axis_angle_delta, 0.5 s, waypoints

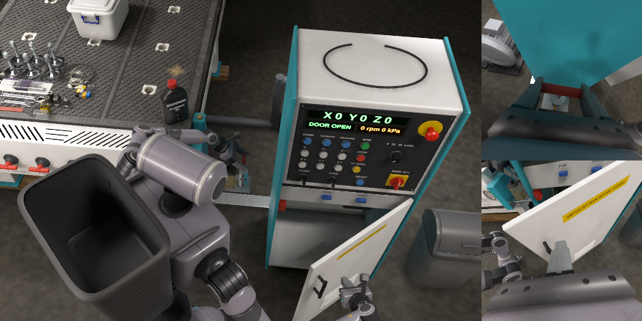R 448 -407 771, 42 68 -60, 85 -53 -1, 0. L 574 275 673, 53 -51 -68, -70 -71 -1, 70. Camera -284 -657 2263, 42 46 -78, 77 -64 3

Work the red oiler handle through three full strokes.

right position: -0.1 -0.1 0.0; rotation: 0.32 -0.95 -0.05 0.2
left position: -0.1 -0.1 -2.5; rotation: -0.44 -0.90 -0.01 1.0; gripper: 6.0
